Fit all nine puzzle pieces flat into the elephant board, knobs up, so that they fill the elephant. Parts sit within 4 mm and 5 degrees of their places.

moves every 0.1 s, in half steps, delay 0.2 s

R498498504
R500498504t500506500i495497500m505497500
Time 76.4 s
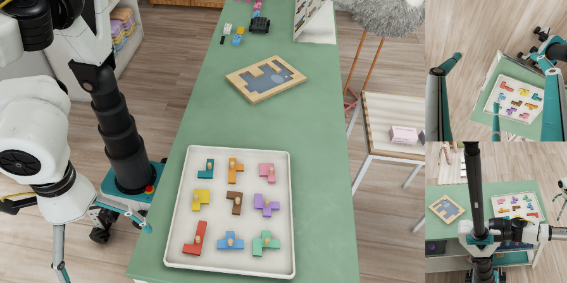C548 R445649313500600500525500597175t500404700i583548700m417548700e355582335

R502502506t500512500i490494500m510494500
R504502506t500512500i490494500m510494500
Rt500511500i491495500m509495500
Rt500511500i490495500m510495500
Rt500511500i490495500m510495500
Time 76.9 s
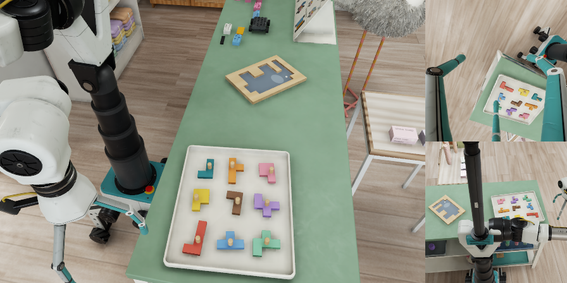C548 R445649314500600500525500597157t500415700i574542700m426542700e356582335

Rt500511500i491495500m509495500
Rt500511500i491494500m509494500
Rt500511500i491494500m509494500
Rt500511500i490494500m510494500
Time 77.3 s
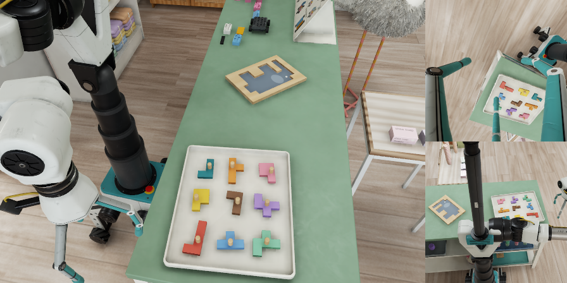C548 R445649314500600500525500597131t500429700i562536700m438536700e356582334

Rt500511500i490494500m510494500
R498496504t500511500i490494500m510494500
R498494506t500511500i490494500m510494500
Rt500512500i490494500m510494500
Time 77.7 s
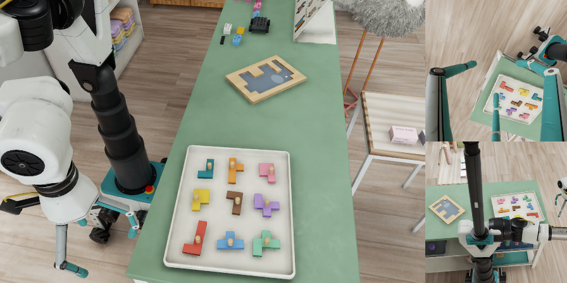C548 R445649314500600500525500597103t500443700i550529700m450529700e356582334

Rt500512500i490494500m510494500
Rt500512500i489494500m511494500
Rt500512500i489494500m511494500
Rt500513500i489494500m511494500
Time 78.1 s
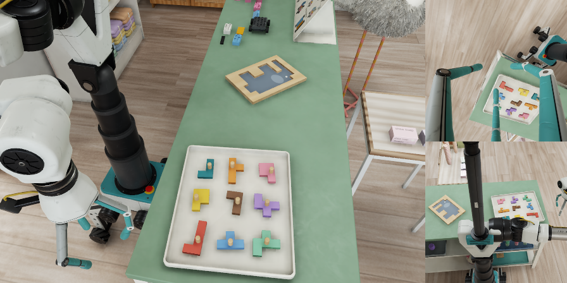C548 R445649314500600500525500597073t500458700i538522700m462522700e356582335

Rt500503499i497499499m503499499
Rt500514496i482490495m518490495
Rt500502500i497498500m503498500 B500501500
Rt500509498i489493497m511493497 B500508502
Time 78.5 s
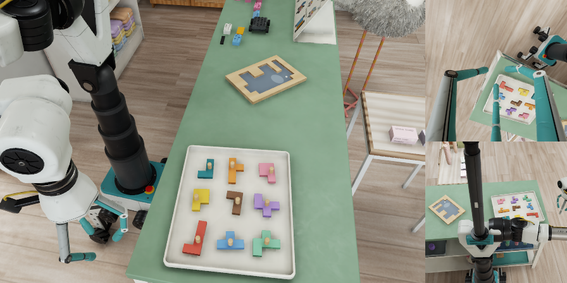C548 R445649314500600500525500597046t500473700i526515700m474515700e356582335

Rt500495502i505503502m495503502 B499522505
Rt500497501 B498538509
B498552511
Ri502501501m498501501 B498559513
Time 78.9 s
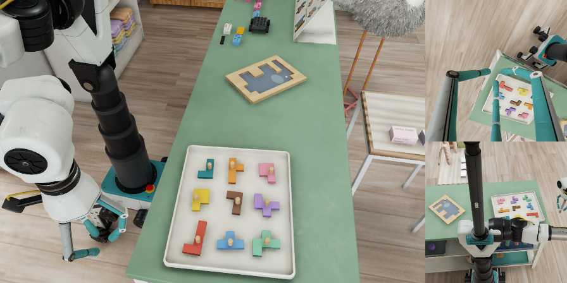C548 R446650316500600501525499597027t500479698i517509697m483509697e357582338

B497561514
B497556513
B498547511
B499533508
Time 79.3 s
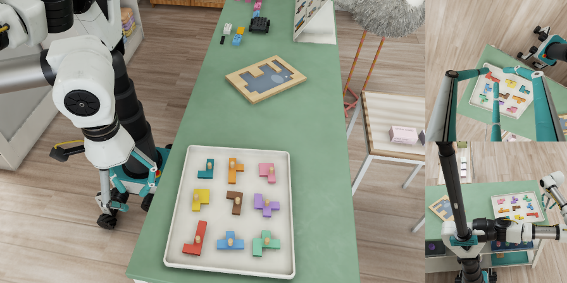C548 R456649339500600500522500598038t500475699i522513699m478513699e367582358

B499517505
hold
hold
hold
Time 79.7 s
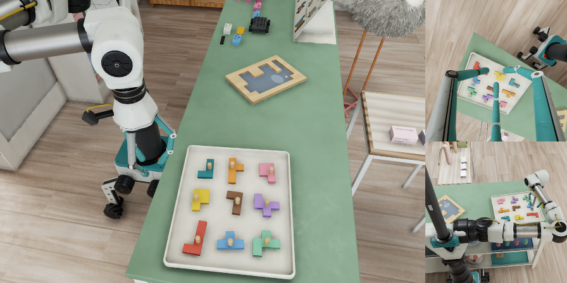C548 R464648360499600499519501598038t500475699i522513699m478513699e373582373

hold
hold
hold
hold
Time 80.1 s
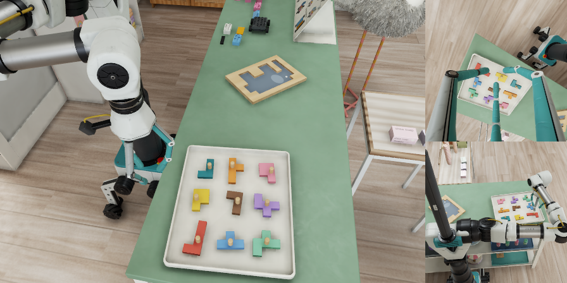C548 R463650356500600501519499598038t500475699i522513699m478513699e372582372

R500496506
hold
hold
R508512495 B500500500
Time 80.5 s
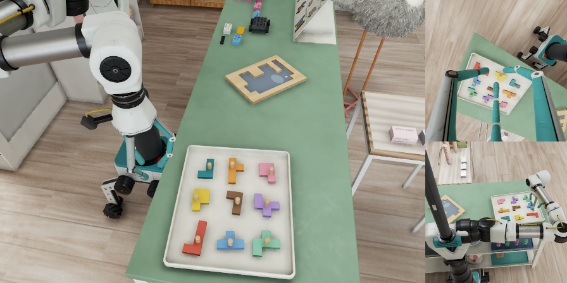C548 R463649358500600500519500598038t500475699i522513699m478513699e373582372

R521530487
R542558475
R558584464
R571606454
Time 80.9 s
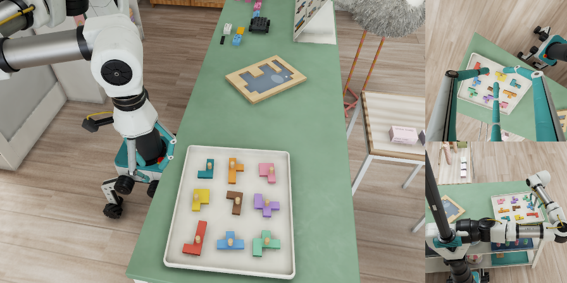C548 R464651357500600500519500598038t500475699i522513699m478513699e374583372

R577620449498502500500
R575628449
R573632450
R563634456
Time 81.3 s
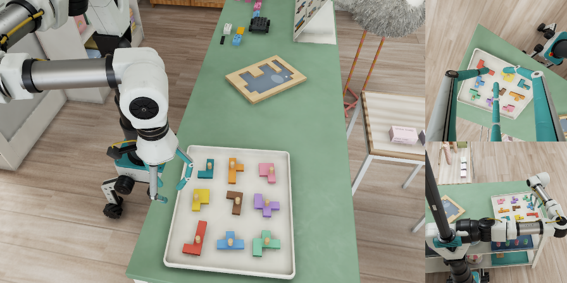C548 R474665351499600501519499598038t500475699i522513699m478513699e384587368

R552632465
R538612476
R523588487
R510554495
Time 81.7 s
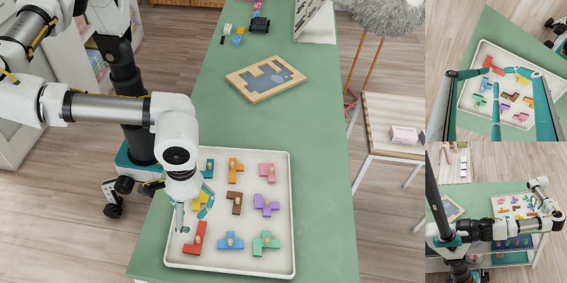C548 R485686343499600501520500598038t500475699i522513699m478513699e398594366

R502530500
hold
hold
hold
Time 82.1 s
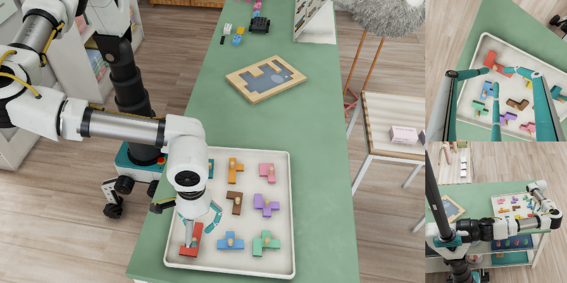C548 R488698341499600500519500598038t500475699i522513699m478513699e403598366

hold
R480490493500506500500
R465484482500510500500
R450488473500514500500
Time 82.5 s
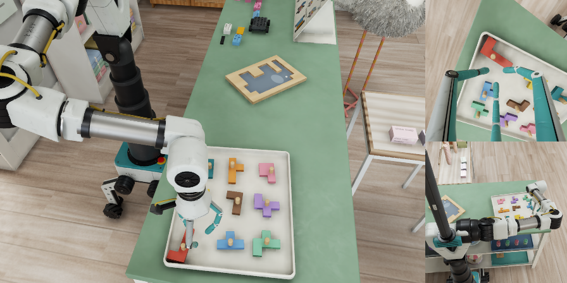C548 R488698341499600500520501598038t500475699i522513699m478513699e403598366

R446496473500514500500
R457504479
hold
hold
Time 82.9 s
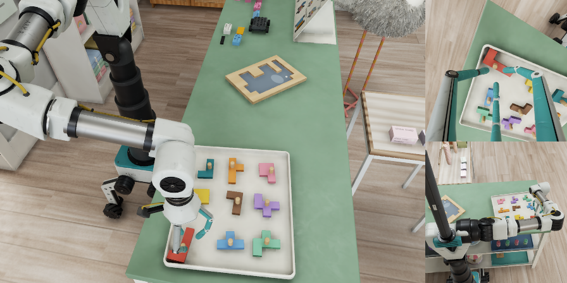C548 R481697337499600500526501597038t500475699i522513699m478513699e399596366

hold
R498498502
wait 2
R496512502t500505500i495497500m505497500
R494524502t500511500i490494500m510495500
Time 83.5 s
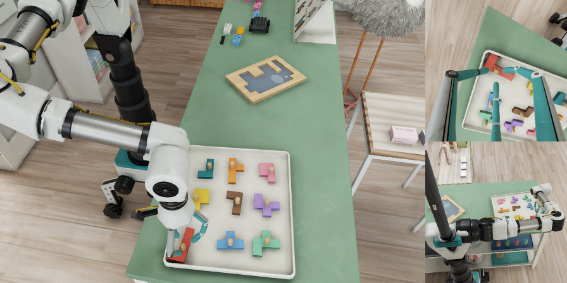C548 R479698336499600500528500596038t500475699i522513699m478513699e397595366

R492532502t500512500i490494500m510494500
R494530502t500502499i497498499m503498499
R496520502t500509497i488493496m512493496
Rt500503500i497499500m503498500
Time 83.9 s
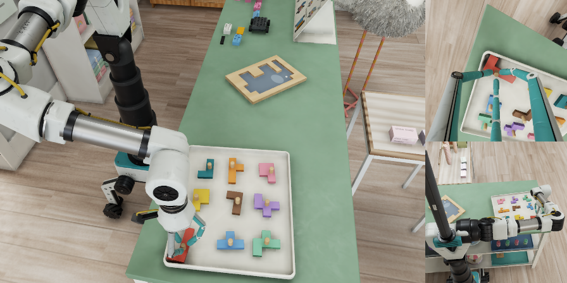C548 R479702336499600500527500596016t500486699i513507699m487507699e398596366

Rt500508499i491495498m509495498
Rt500512496i483491493m517491493
Rt500519492i475486487m525486487
Rt500517492i477487488m523487488
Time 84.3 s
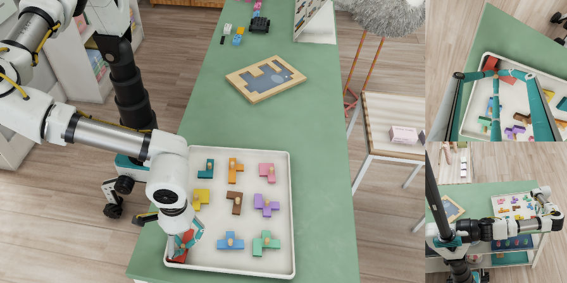C548 R478704335499600500528500596009t500489699i509505699m490505699e398596366

R500492504
R500480504t500517493i477487488m524487488
R500462502
R498444502
R498438502
